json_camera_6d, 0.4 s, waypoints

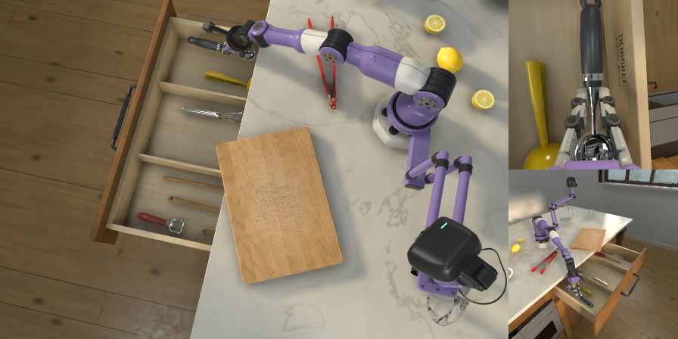R -85 -375 1214, -34 -8 94, 25 -97 1, 12. Camera 1161, -1 -24 -97
{"arm": {"position": [-0.085, -0.375, 1.214], "rotation": [-0.905, -0.240, -0.351, 0.255, -0.967, 0.005], "gripper": 0.012}}

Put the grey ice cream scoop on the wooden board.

{"arm": {"position": [-0.105, -0.373, 1.137], "rotation": [-0.903, -0.209, -0.376, 0.224, -0.975, 0.004], "gripper": 0.000}}
